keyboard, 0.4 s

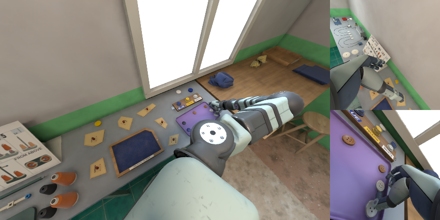R 363 691 501, 0 100 0, -33 0 95, 27, tips 14 12 91, 13 66 92, 5 37 62, -8 34 55. L -399 81 97, 7 56 82, 89 -40 20, 81, tips 13 10 103, 18 -89 104, 3 -89 105, -11 -90 102. Base. Head -50 54. Camera 706, 0 81 59, 100 0 0

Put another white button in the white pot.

R> a1 f10 w2 x7 thumb 0 5 0 index 0 -7 0
